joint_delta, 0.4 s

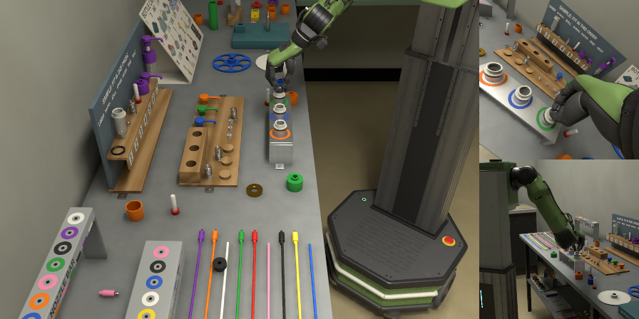R joints -23 36 132 -88 66, 341 -334 136, 0 0 -100, 71 -70 0, 4, tips 15 37 125, 24 56 126, 7 55 126, -10 41 62. Torso joints 815. Base. Camera 1361 428 857, -58 -53 -62, -66 75 -3

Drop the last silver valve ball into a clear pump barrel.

R496500494515493496t500503499i499498499m500498499r500500499 B500500500
